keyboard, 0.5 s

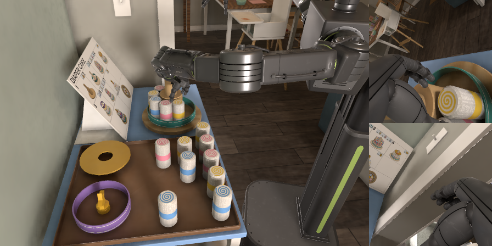R 126 273 1195, -25 97 6, -94 -26 22, 81, tips 13 -10 103, 18 89 104, 3 89 105, -11 90 102, -24 88 86. L -27 500 864, -19 97 13, -59 -1 -80, 61, tips 12 -3 104, 20 -76 105, 6 -76 106, -8 -34 52, -19 -34 46. Base. Camera 1447, 0 59 81, 100 0 0

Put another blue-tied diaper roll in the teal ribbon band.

L> a4 r32 s102 q13 ring 0 0 1 little 1 1 2
